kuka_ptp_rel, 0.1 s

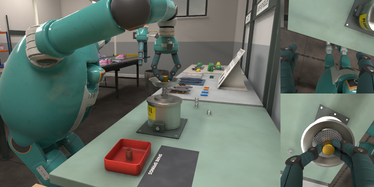R joints 119 55 -72 106 106 -95 -113, 450 -75 200, 0 0 -100, -98 -19 0, 18, tips 0 -17 145, 12 17 146, -12 18 147. L joints 148 73 -96 129 -56 81 -10, 340 135 239, -1 0 -100, 0 -100 0, 126, tips 0 75 146, 12 -74 146, -12 -74 146. Torso joints 413. Base. Camera 440 -880 333, -10 97 -24, 99 11 -1

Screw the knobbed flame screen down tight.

R: PTP_REL {A1 0.45, A2 0.26, A3 -1.01, A4 0.15, A5 0.36, A6 0.82, A7 11.46}
R: GRIP(2.8)
L: PTP_REL {A1 -0.22, A2 -0.07, A3 -0.11, A4 0.03, A5 -0.14, A6 -0.16, A7 -0.01}
SET_torso({t1 0.9})
